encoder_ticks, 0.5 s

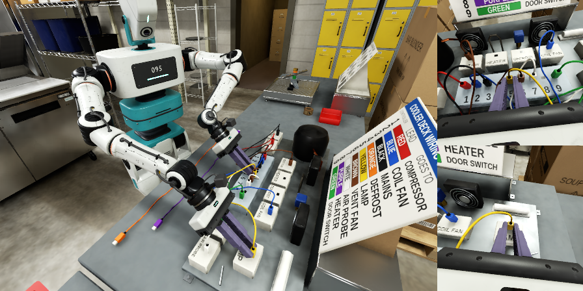R joints 78 20 -92 40 82 -32 7, 800 -191 74, 69 21 -69, 28 -96 0, 15. L joints 96 6 -120 86 51 -72 113, 617 57 75, 68 20 -70, 29 -96 0, 15. Torso joints 389. Base. Camera 971 -449 599, -60 58 -55, 71 71 -3
2941,2273,1005,2499,2983,1682,2132,15,3140,2116,681,3023,2628,1230,3334,15,389,0,0,2048

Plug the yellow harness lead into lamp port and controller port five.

2960,2279,972,2514,3005,1678,2144,30,3158,2114,677,3025,2658,1238,3323,30,387,0,0,2048
